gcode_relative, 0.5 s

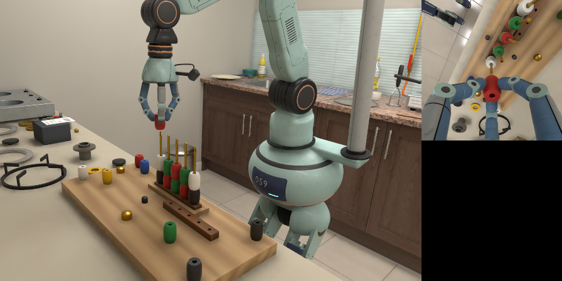R 448 -73 238, 1 -1 -100, 100 0 1, 22, tips 0 -18 146, 16 9 146, -17 10 146. Base. Camera 909 625 450, -64 -70 -31, -74 67 4

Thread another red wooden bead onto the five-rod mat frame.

G91 G1 X-1.6 Y0.5 Z-16.9 A-0.8 B-1.1 C0.0 S6.9
